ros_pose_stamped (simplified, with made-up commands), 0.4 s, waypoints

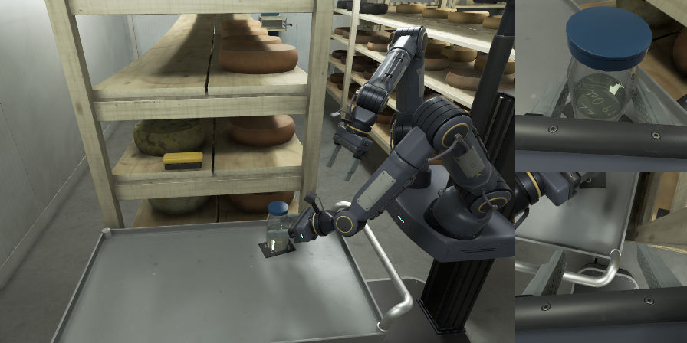R 426 72 1075, 36 11 -93, 28 -96 0, 80. L 613 145 935, 74 -52 -43, -58 -82 0, 68. Camera 752 930 1569, -9 -87 -49, -100 10 0
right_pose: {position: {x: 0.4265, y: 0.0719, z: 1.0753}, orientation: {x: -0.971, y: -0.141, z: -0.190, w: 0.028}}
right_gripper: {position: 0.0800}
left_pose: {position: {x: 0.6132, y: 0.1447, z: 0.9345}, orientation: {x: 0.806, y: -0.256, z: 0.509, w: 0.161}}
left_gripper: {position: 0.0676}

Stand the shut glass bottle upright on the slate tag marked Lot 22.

right_pose: {position: {x: 0.4267, y: 0.0720, z: 1.0751}, orientation: {x: -0.971, y: -0.141, z: -0.190, w: 0.028}}
left_pose: {position: {x: 0.6131, y: 0.1447, z: 0.9223}, orientation: {x: 0.805, y: -0.255, z: 0.510, w: 0.161}}
left_gripper: {position: 0.0574}
